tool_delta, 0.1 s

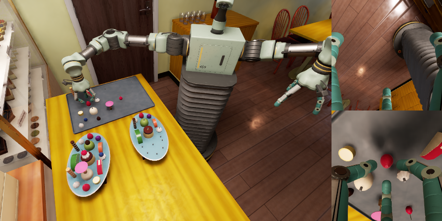R -453 710 724, 0 100 0, 57 0 82, 38, tips 0 -27 147, 24 13 147, -24 14 147. L 554 455 489, 0 100 0, -97 0 -25, 142, tips 0 82 147, 71 -41 147, -71 -41 147. Base. Camera 766, 3 74 67, 100 -4 0

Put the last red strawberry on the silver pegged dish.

R502499512500500500499t500500500i499500500m501500499 L500500500 B500500500
